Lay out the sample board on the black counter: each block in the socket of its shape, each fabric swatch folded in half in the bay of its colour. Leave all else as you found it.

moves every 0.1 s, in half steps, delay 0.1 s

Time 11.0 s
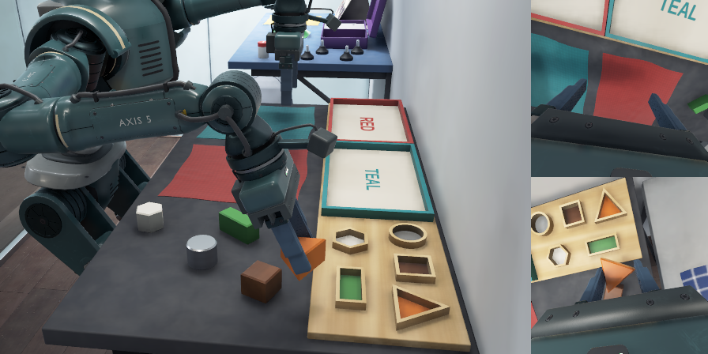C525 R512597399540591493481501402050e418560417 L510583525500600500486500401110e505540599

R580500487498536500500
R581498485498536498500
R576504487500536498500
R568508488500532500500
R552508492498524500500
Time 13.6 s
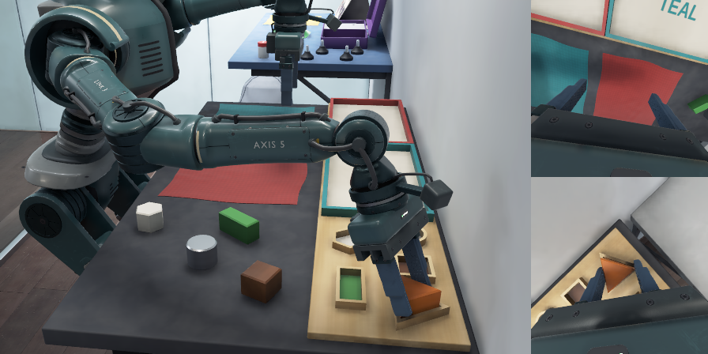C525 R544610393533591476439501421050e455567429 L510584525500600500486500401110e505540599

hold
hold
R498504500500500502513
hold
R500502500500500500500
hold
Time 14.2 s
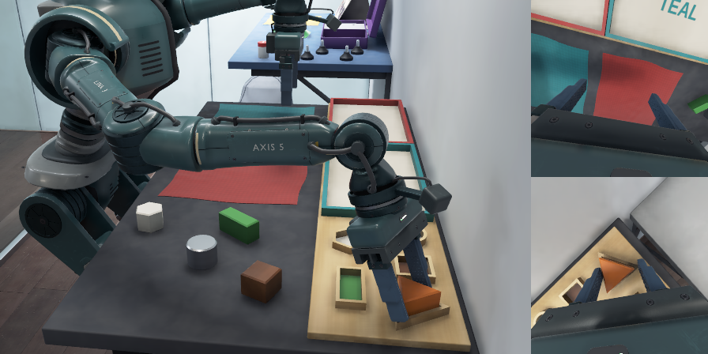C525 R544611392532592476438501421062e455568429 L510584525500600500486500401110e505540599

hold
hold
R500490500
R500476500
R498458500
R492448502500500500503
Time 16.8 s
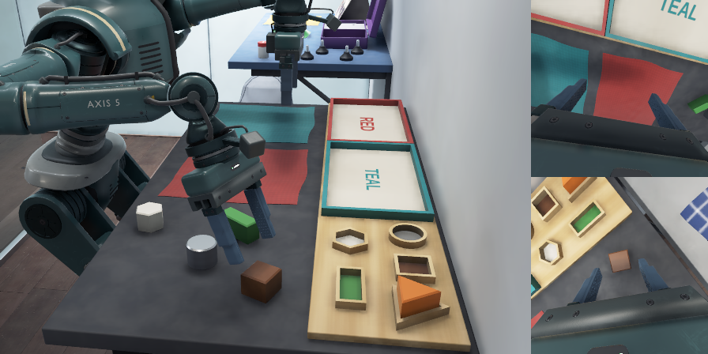C525 R493602412535591478444502417066e399554418 L510584525500600500486500401110e505541599

R514536490500498500500
R512536492
R506530496500498500500
R502524498500498500460
R500518500500500500460
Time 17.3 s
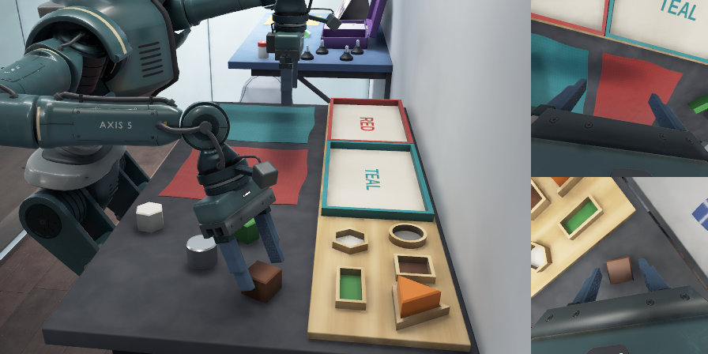C525 R497611410534591479445501416066e403555417 L510584525500600500486500401110e505541599

R500510500500500500460
R500504500500500500460
R500502500500500500460
R500500500500500500490
R500500500500500500490
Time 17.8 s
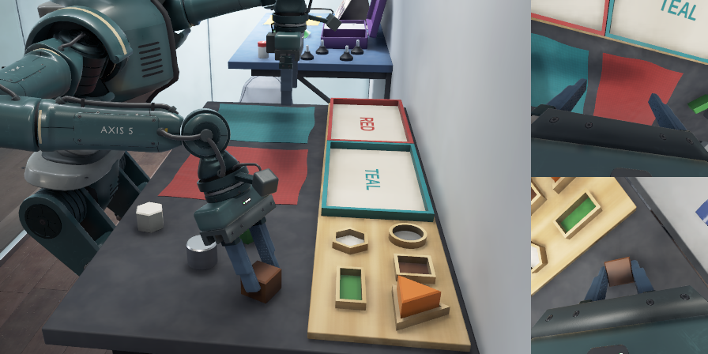C525 R497613409534591479445501416040e403556417 L510584525500600500486500401110e505541599

R500500500500500500490
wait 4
R500490500
R502476500
R510456502500498500500
R524442503500494500500
R552442508500486500500
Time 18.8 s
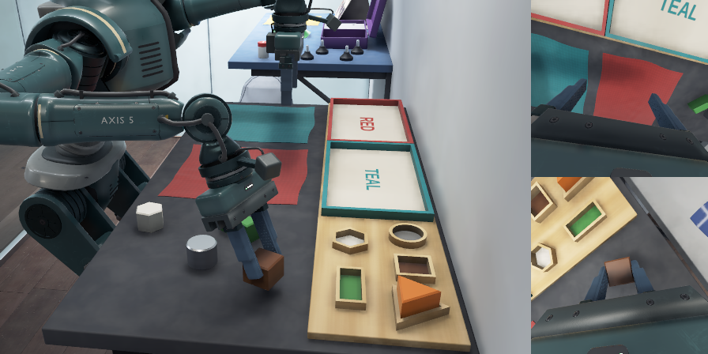C525 R498606410535591479446501416040e404556417 L510583525500600500486500401110e505541599

R578452511498480500500
R596470515498478500500e592524501
R605484518500476498500
R609492518500474498500
R607498518498472500500
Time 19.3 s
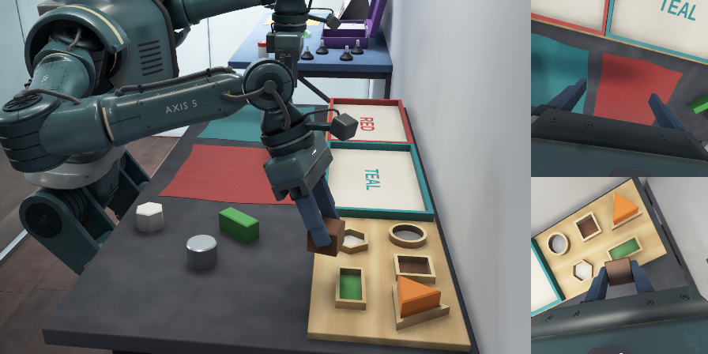C525 R519597413538591486462501407040e425562418 L510583525500600500486500401110e505540599

R606502516498474500500
R598506515500476498500
R570510510500482498500
R544508505498490498500
R520504501498496498500
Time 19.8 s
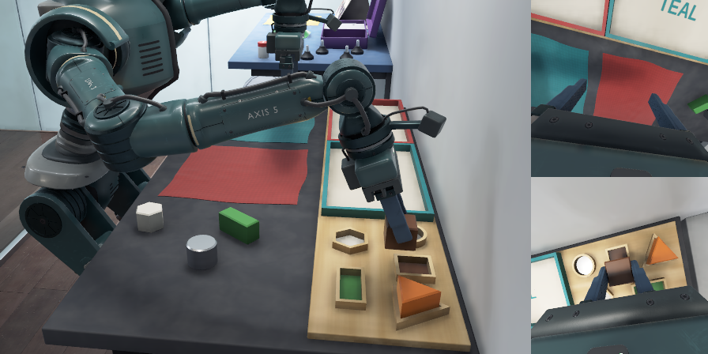C525 R546598417540591496486501401040e450565426 L510584525500600500486500401110e505540599

hold
hold
hold
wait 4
R504504500
R508510500
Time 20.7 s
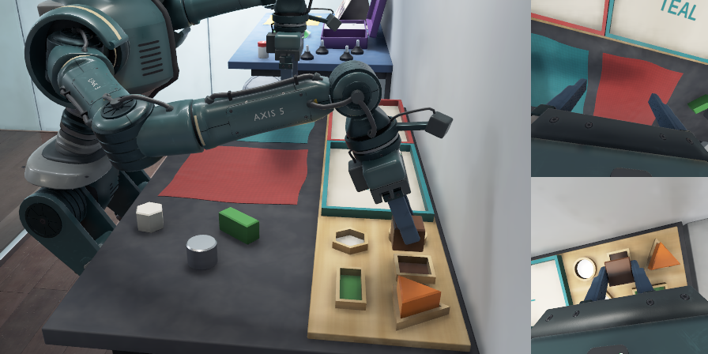C525 R547598417541591495486501401040e452566427 L510584525500600500486500401110e505540599

R512520500
R514526500
R510528500
R504528500
R502524500
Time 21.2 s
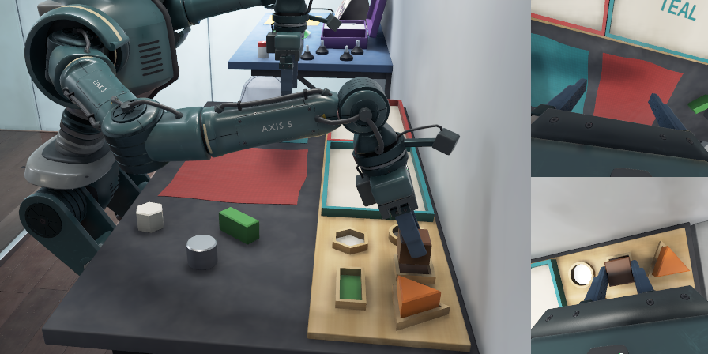C525 R550605417541591495486501401040e455568429 L510584525500600500486500401110e505540599

R502520500
R500516500500498500500
R498516500
R496514500
R496508500
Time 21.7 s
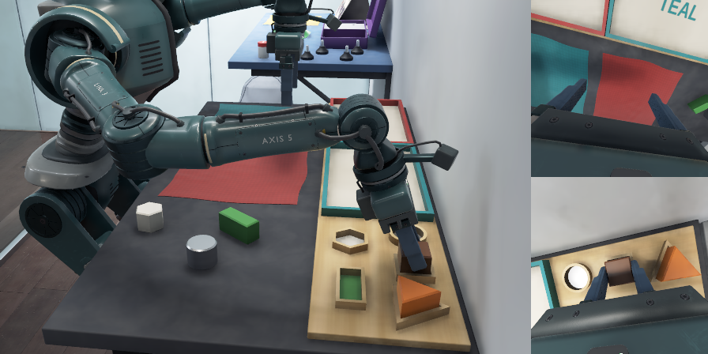C525 R551609417541591496487501401040e454570429 L510584525500600500486500401110e505540599

hold
hold
hold
R500500500500500500500
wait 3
R500498500500500500513
hold
hold
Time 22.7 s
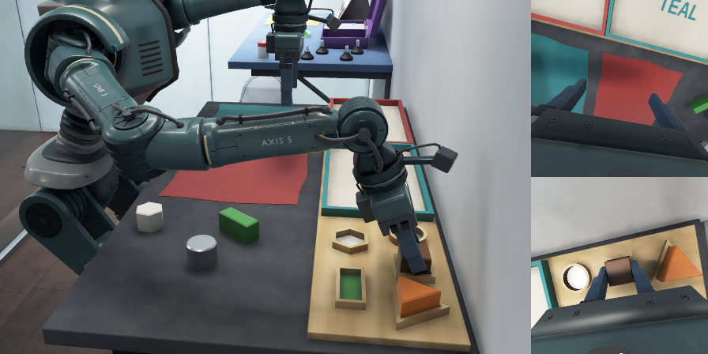C525 R551610417542591496487501401040e454570429 L510584525500600500486500401110e505540599

hold
hold
hold
R498492500
R496480500500500502500
R494458500
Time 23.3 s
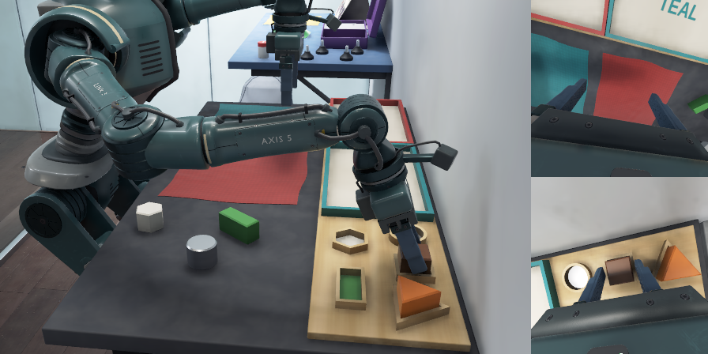C525 R551609417541591496487501401053e454570429 L510584525500600500486500401110e505540599

R490446502500498500517
R466452505500494500500
R442468506500490500500
R418488509502484500500
R402500513502482502500
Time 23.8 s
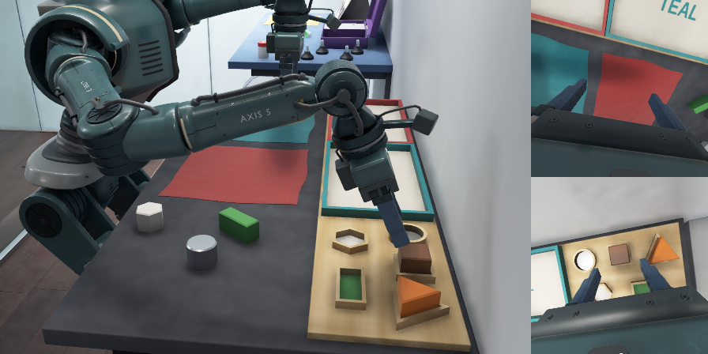C525 R541598418542591498493501400070e448567425 L510584525500600500486500401110e505540599

R394504512502480502500
R393504514502480500500
R393504514502480500500
R391504514502480500500
R394504512502480500500
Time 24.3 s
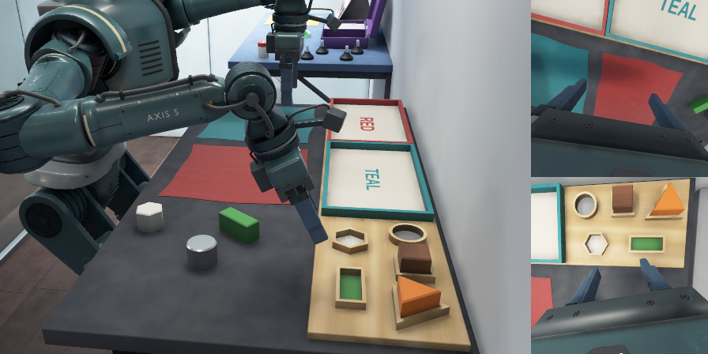C525 R512598422541591505511501401070e419562417 L510584525500600500486500401110e505540599

R394504512502480502500
R394504512502480502500e397448521
R393504514502480500500
R398504513502480500500
R406504511500482500500
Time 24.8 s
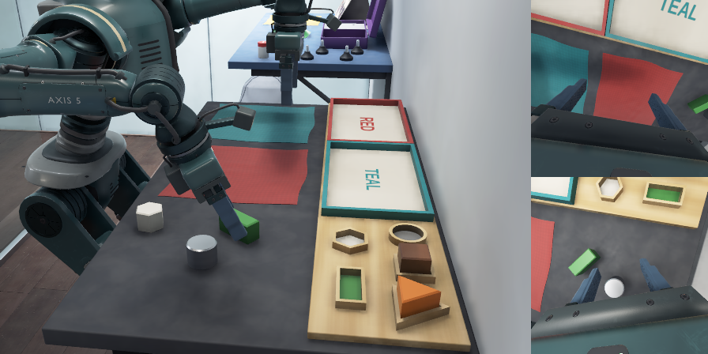C525 R483599426540591513529501404070e389547421 L510584525500600500486500401110e505540599

R432502508500488500500
R458500505500492500500
R480500503
hold
hold
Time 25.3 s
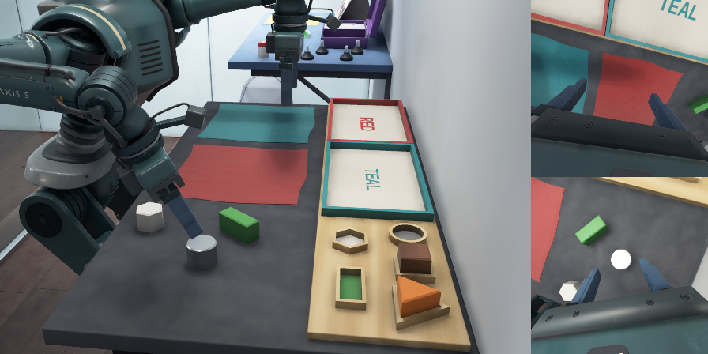C525 R470600428539591516538501407070e375541429 L510584525500600500486500401110e505540599

hold
hold
R504506500
R508514500
R514524502500500502500
R520530505
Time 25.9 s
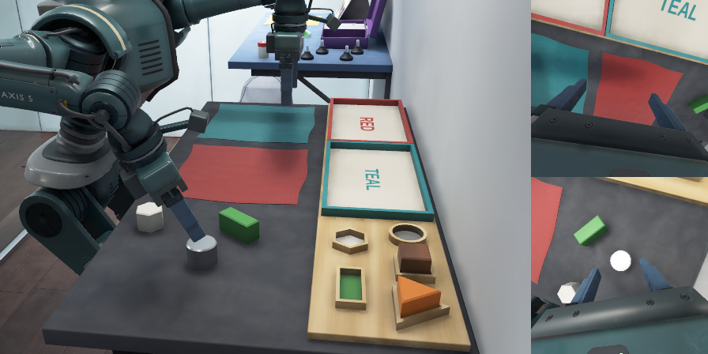C525 R471602428538591516537501407070e376541429 L510583525500600500486500401110e505540599

R518536505
R514536504
R508532504
R502526502498500500460
R500518500498500500460
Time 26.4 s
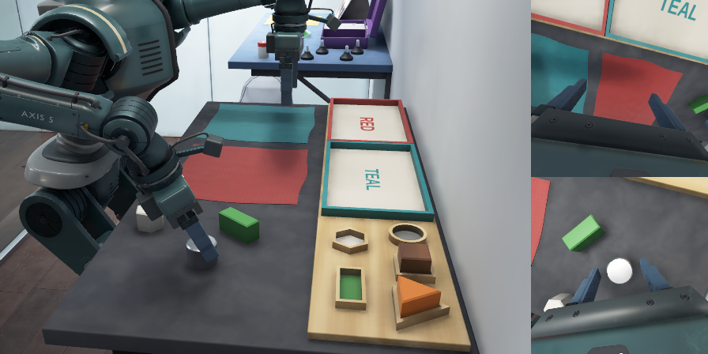C525 R475611429538591516537501407070e381543425 L510584525500600500486500401110e505540599

R500510500500500500460
R500504500500500500460
R500500500500500500460
R500500500500500500490
R500500500500500500490
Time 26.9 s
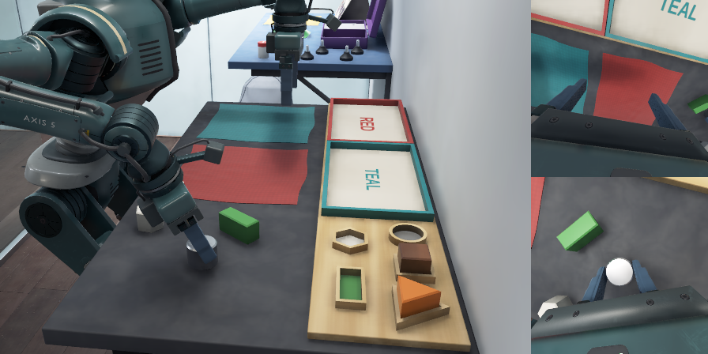C525 R475613429538591516537501407045e382543425 L510584525500600500486500401110e505540599

R500500500500500500490
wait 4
R500490500
R502478500
R508460500
R518446501
R540444505
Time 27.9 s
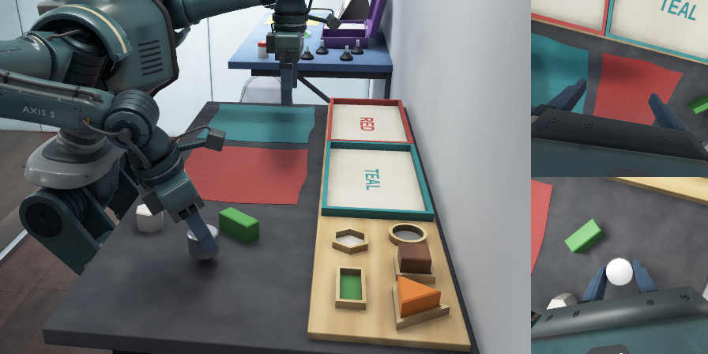C525 R476607429538591516537500407045e381542425 L510584525500600500486500401110e505540599

R564450508
R582466509
R592480511
R598490511
R602496511
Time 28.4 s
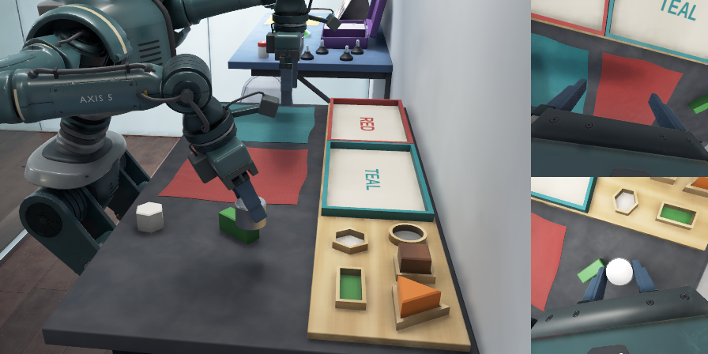C525 R496597431537591516538501407045e398551419 L510584525500600500486500401110e505540599

R602498513
R600498513
R600500511e606534516
R602500511498502498500e603524524
R602498513e601520531
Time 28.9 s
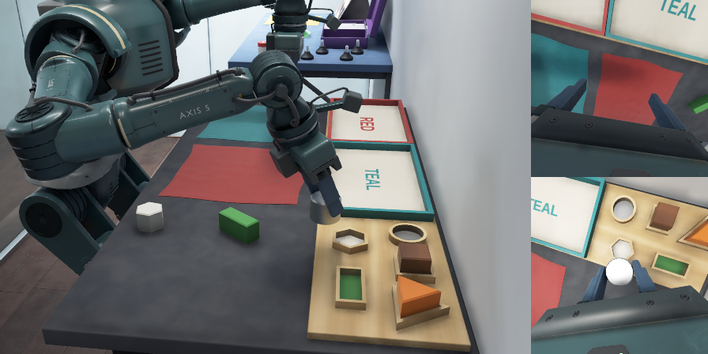C525 R524597434537591517537502407045e428565418 L510584525500600500486500401110e505540599

R598500513498500500500e597508537
R594504511e589500541
R586506509e581502545
R562508504e559502536
R536506501e531498521
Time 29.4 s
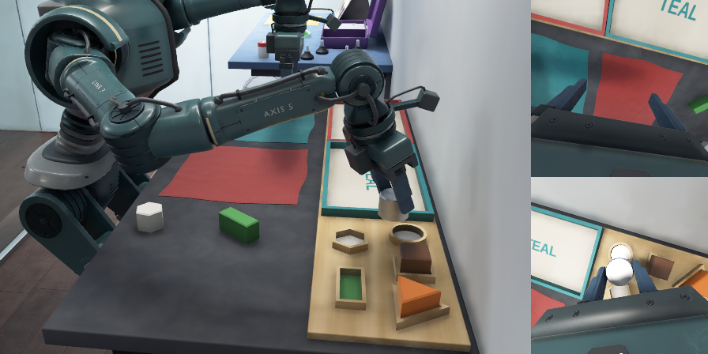C525 R549598438537592516537502407045e454567429 L510583525500600500486500401110e505540599

R516502499
hold
hold
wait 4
R502504502
R506510506500500498500
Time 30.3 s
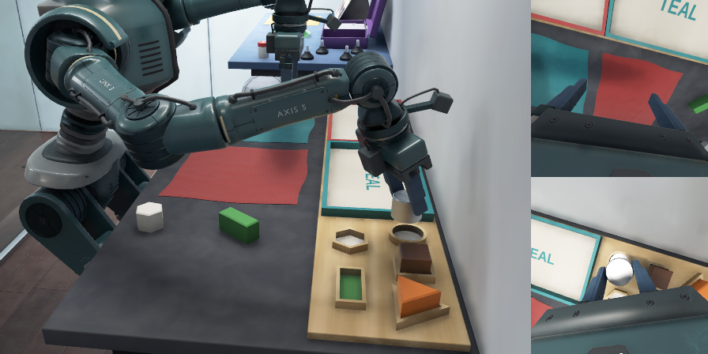C525 R552599438537591516537501407045e459567432 L510584525500600500486500401110e505540599

R508518510
R510524510
R508528508
R502526504500498498500
R500522500
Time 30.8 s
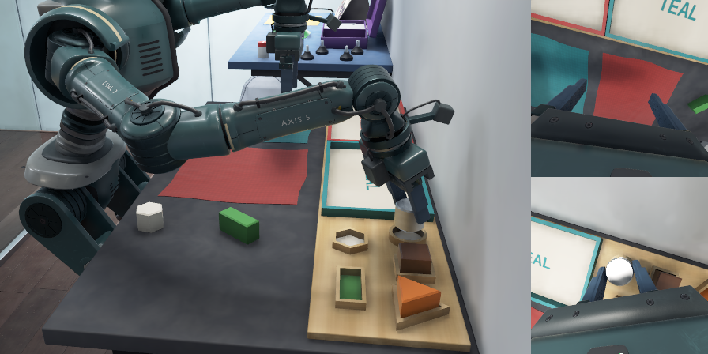C525 R554604440538591516537501407045e460569433 L510584525500600500486500401110e505540599

R500518498
R500516500
R500514500
R500510500
hold
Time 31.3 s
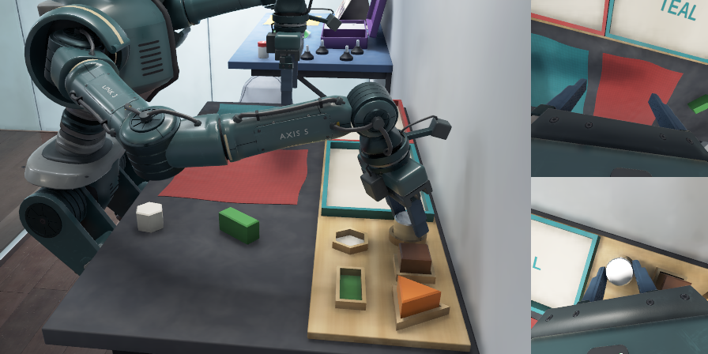C525 R554609440539591516538500407045e459572433 L510584525500600500486500401110e505540599

R498504500
hold
hold
R500500500500500500500
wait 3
R500500500500500500513
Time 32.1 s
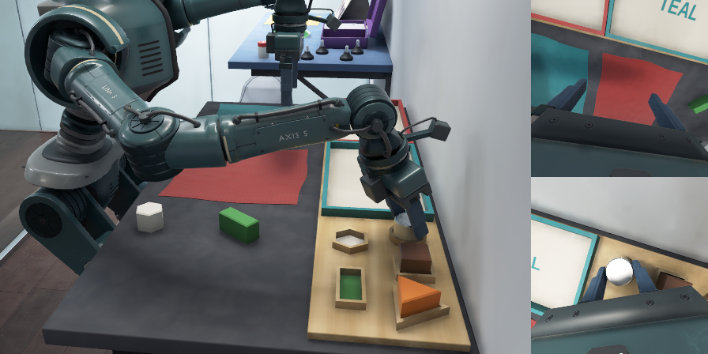C525 R554610440539591516538500407045e459572433 L510584525500600500486500401110e505540599

hold
hold
hold
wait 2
R500492500
R500480500500500502500
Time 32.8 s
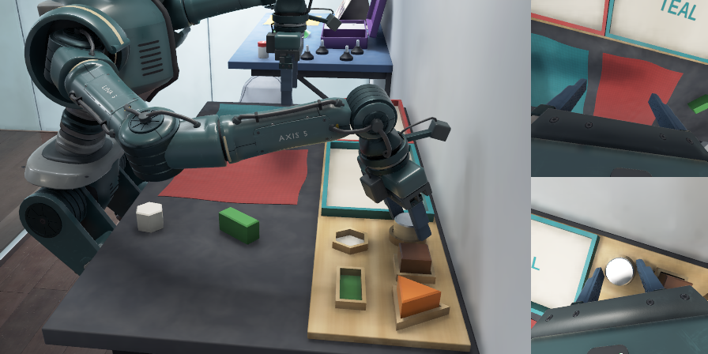C525 R554610440539591516538500407058e459572433 L510584525500600500486500401110e505540599

R498462500
R492448502500498500507
R472452505500490500500
R450466506500482500500
R430484510500472500500
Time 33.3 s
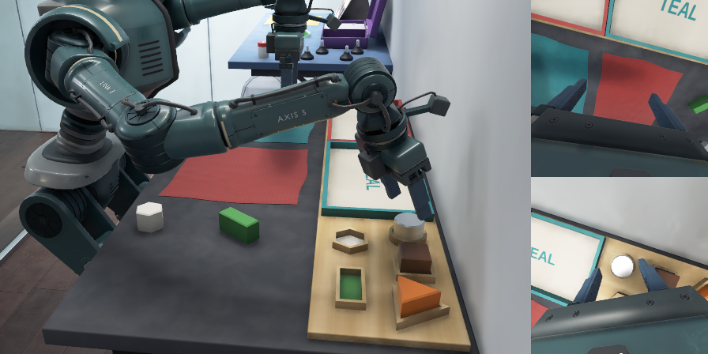C525 R551600440538591517541500409065e458569431 L510584525500600500486500401110e505540599

R412498511502466500500
R406504513502464500500
R404504513500464502500
R404502513500464502500
R404502513502464500500e423480475
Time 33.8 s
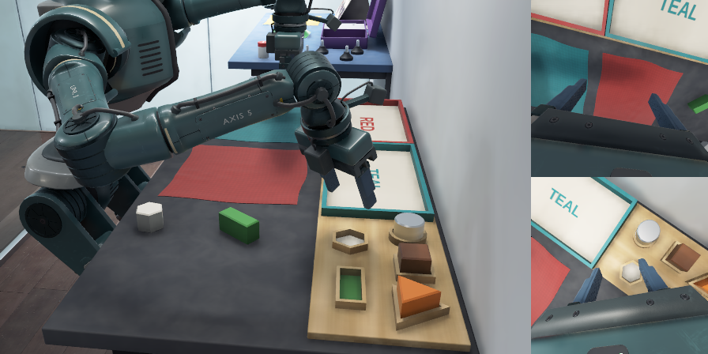C525 R528598443532591527566500425065e439569422 L510584525500600500486500401110e505540599

R404504513502464500500e423474479
R404504513502464500500e421468483
R402504513502464502500
R402502511500464502500
R404502511500464500500
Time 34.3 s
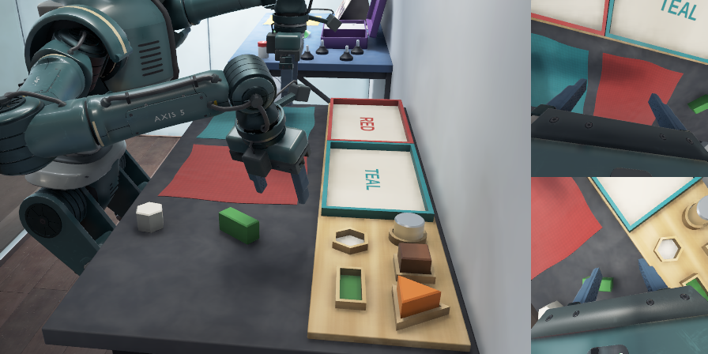C525 R502599447521591536587499451065e417561417 L510584525500600500486500401110e505540599

R404502511502462500500
R402504511502464502500
R402504511502464500500
R404502509500464500500
R404502509500464502500
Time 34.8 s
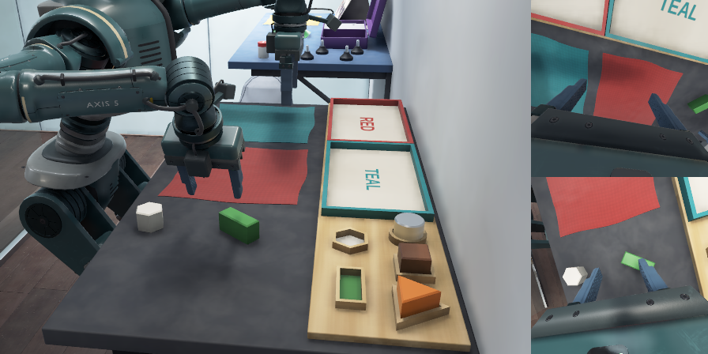C525 R475599451508591541599499484065e396549419 L510584525500600500486500401110e505540599

R408502509502466502500
R416500509502468500500
R438500506500476500500
R462500503500486500500
R482502501
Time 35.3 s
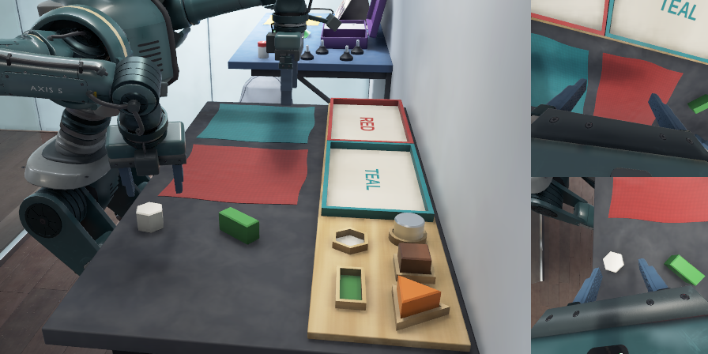C525 R453600453496591542599499512065e380539427 L510584525500600500486500401110e505540599

hold
hold
hold
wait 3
R500506502
R498512506
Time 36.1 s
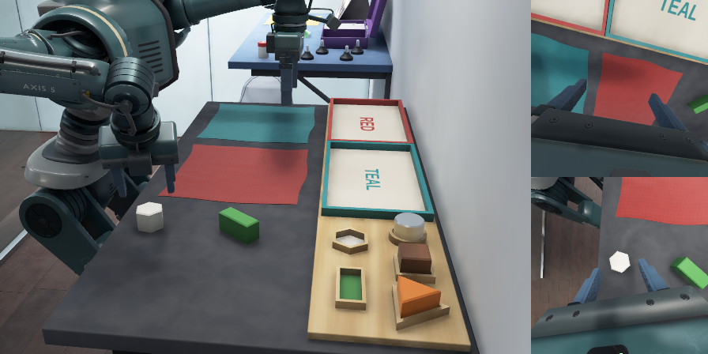C525 R450600454495591541599499515065e378538428 L510584525500600500486500401110e505540599

R498522512498498500500
R495532518
R497536516498500500500
R498536512
R498532508
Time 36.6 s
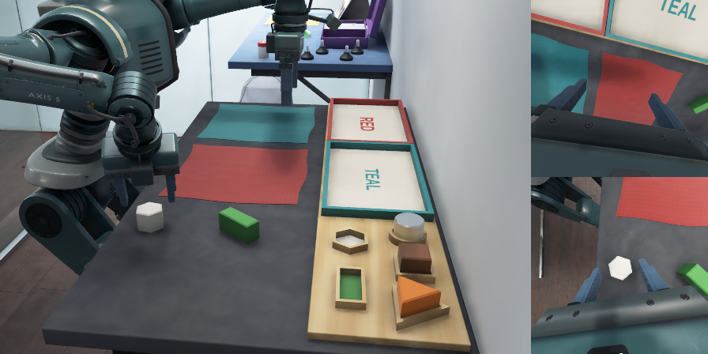C525 R449606456494591540599499516065e380538427 L510584525500600500486500401110e505540599

R498526504500500500460
R500518500500500500460
R500510498500500500460
R500504500500500500460
R500502500500500500460
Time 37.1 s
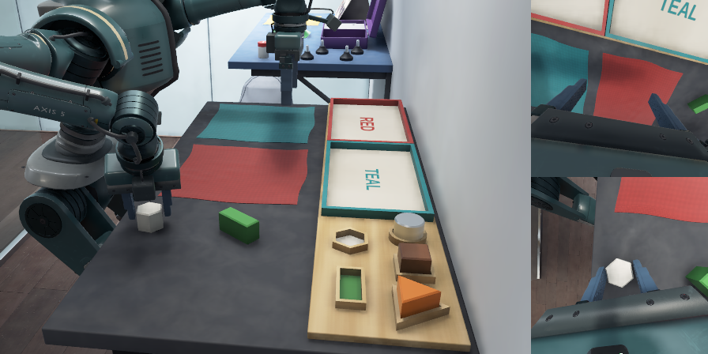C525 R449613458494591540599499516043e381539426 L510584525500600500486500401110e505540599

R500502500500500500490
R500502500500500500490
R500502500500500500490
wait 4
R500490500
R502478500
R510458498498502500500
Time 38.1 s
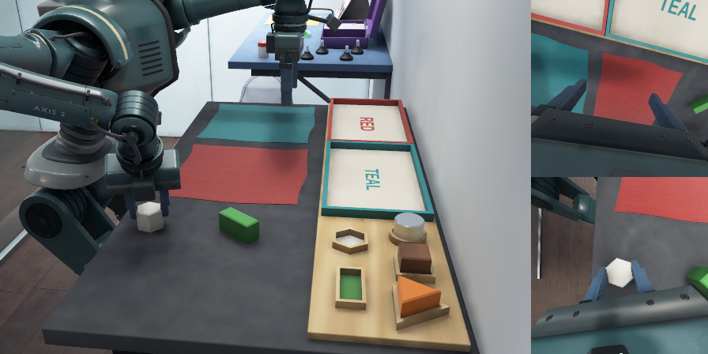C525 R449613458494591540599499516041e381539426 L510584525500600500486500401110e505540599

R522444495e502514494
R546444488500504500500
R571452480502508500500
R589468475500510500500
R597484475500510500500
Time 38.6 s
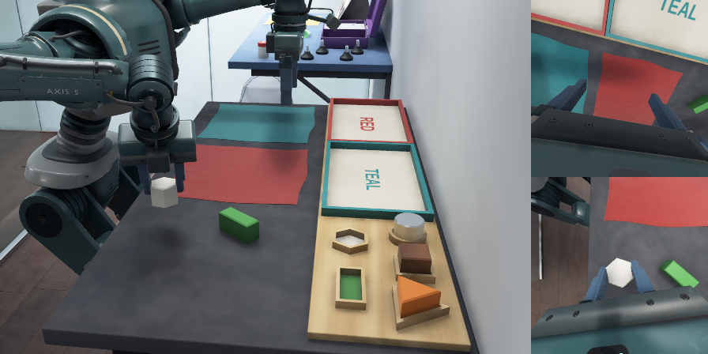C525 R456600456495592540599499513041e387544423 L510583525500600500486500401110e505540599

R601494473500510500500
R603500471498510500500
R605502472498512498500
R605500472498512498500
R605500472498510500500
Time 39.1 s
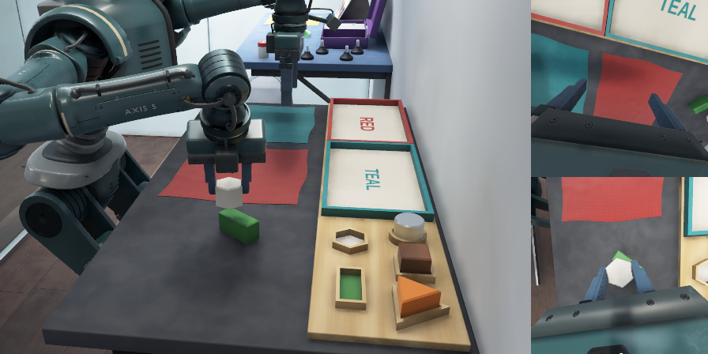C525 R486597447499591541600500503041e413559417 L510584525500600500486500401110e505540599

R605502472498510500500
R605502472498512498500
R603500471498512498500e595508531
R599504471498510498500e591496535
R591508473496508498500
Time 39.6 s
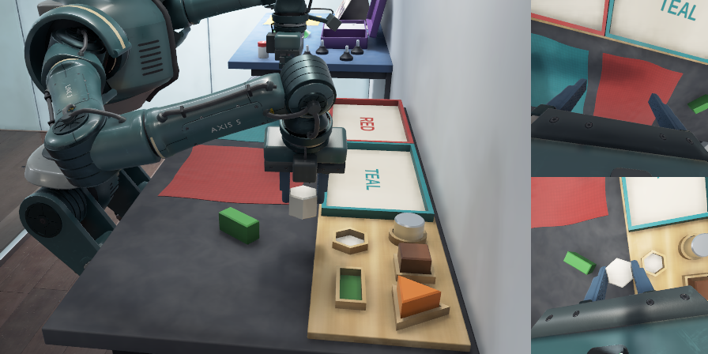C525 R514597439503591541600500492041e441568422 L510583525500600500486500401110e505540599

R567508480496508498500
R543508485
R520504491
hold
hold
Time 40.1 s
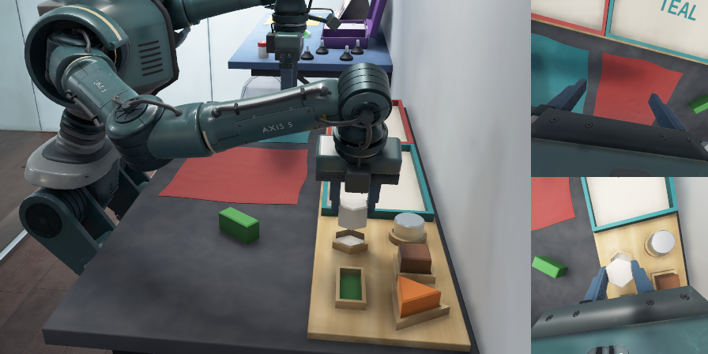C525 R530599435506592540599500487041e456567430 L510583525500600500486500401110e505540599

hold
hold
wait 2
R500504504
R500510508502502500500
R500518512
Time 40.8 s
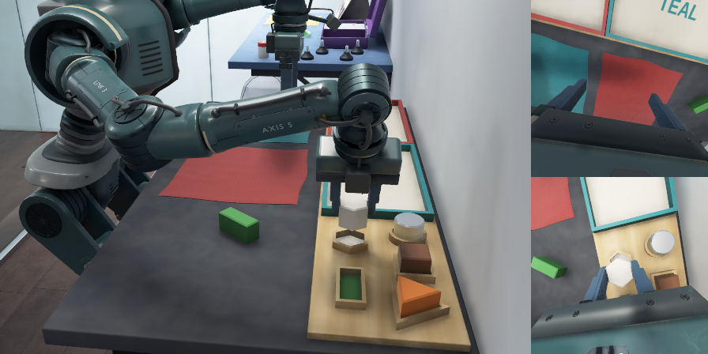C525 R530599435506592539599499487041e456567430 L510584525500600500486500401110e505540599

R502524514
R502526510
R500526506
R498524502
R500520500
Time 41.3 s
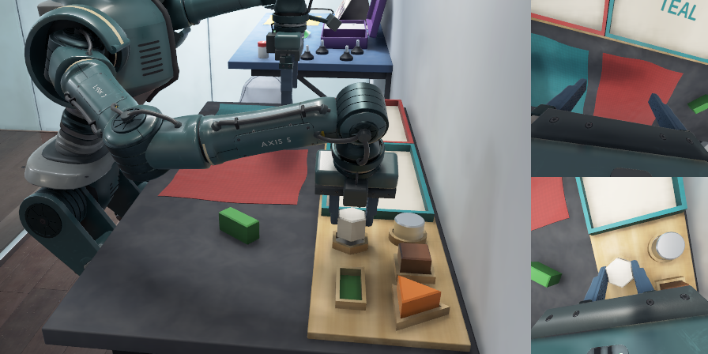C525 R530606438506591540599500486041e455570430 L510584525500600500486500401110e505540599

R500516500
R500514500
R500510500
R500506500
hold
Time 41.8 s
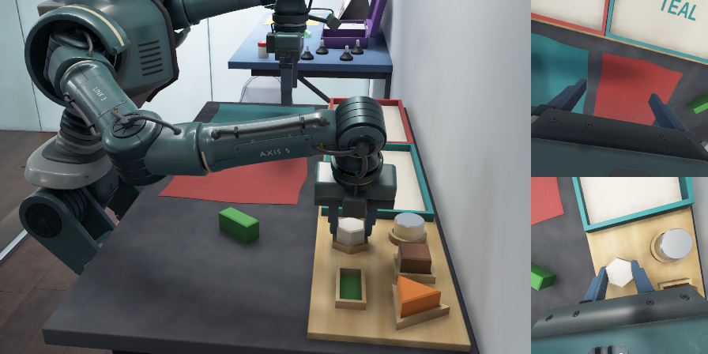C525 R530610437506591540599499486041e454572430 L510584525500600500486500401110e505540599

hold
R500504500500500500513
hold
hold
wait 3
R500488500
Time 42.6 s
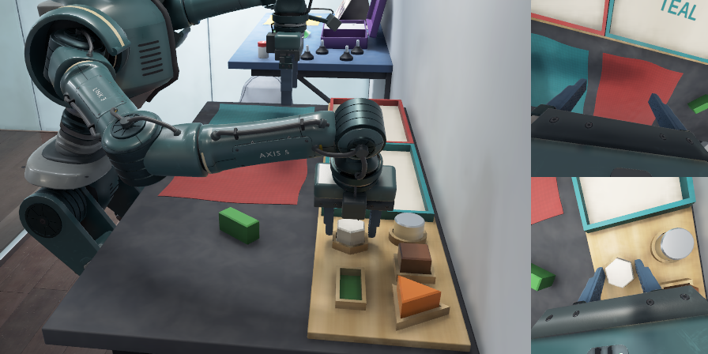C525 R530610438506591540599499486054e454572430 L510584525500600500486500401110e505540599

R500474500
R498456502500498500500
R494446502498496500497
R482454505496488498500
R466472509492480498500
